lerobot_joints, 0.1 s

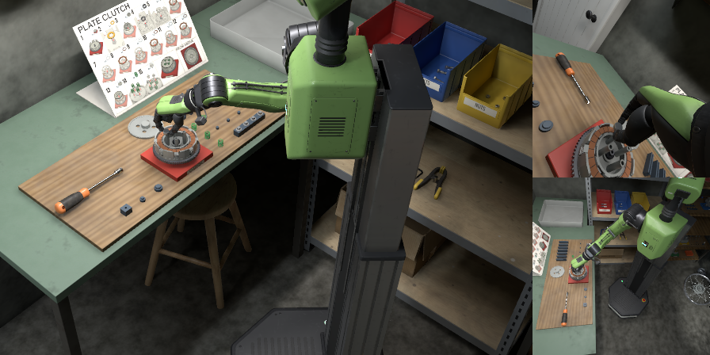R joints -12 32 130 -77 34, 427 -313 991, 14 -17 -97, 94 -28 19, 4, tips 15 34 124, 15 63 125, 6 44 67, -10 42 59. Torso joints 826. Base. Camera 273 1277 2317, -6 -72 -69, -100 5 4
{"j1.pos": -12.3, "j2.pos": 31.6, "j3.pos": 130.3, "j4.pos": -76.5, "j5.pos": 33.8, "grip.pos": 4, "thumb_x.pos": 15.0, "thumb_y.pos": 34.3, "thumb_z.pos": 124.5, "index_x.pos": 15.3, "index_y.pos": 63.3, "index_z.pos": 125.4, "middle_x.pos": 6.4, "middle_y.pos": 43.6, "middle_z.pos": 67.0, "ring_x.pos": -9.9, "ring_y.pos": 41.6, "ring_z.pos": 59.4, "t1.pos": 825.8, "forward.pos": 0.0, "left.pos": 0.0, "turn_left.pos": 0.0}

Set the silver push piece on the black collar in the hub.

{"j1.pos": -13.3, "j2.pos": 33.9, "j3.pos": 131.3, "j4.pos": -79.3, "j5.pos": 42.1, "grip.pos": 0, "thumb_x.pos": 15.7, "thumb_y.pos": 39.1, "thumb_z.pos": 123.3, "index_x.pos": 15.8, "index_y.pos": 58.9, "index_z.pos": 124.4, "middle_x.pos": 6.3, "middle_y.pos": 43.6, "middle_z.pos": 66.9, "ring_x.pos": -9.9, "ring_y.pos": 41.5, "ring_z.pos": 59.5, "t1.pos": 825.7, "forward.pos": 0.0, "left.pos": 0.0, "turn_left.pos": 0.0}
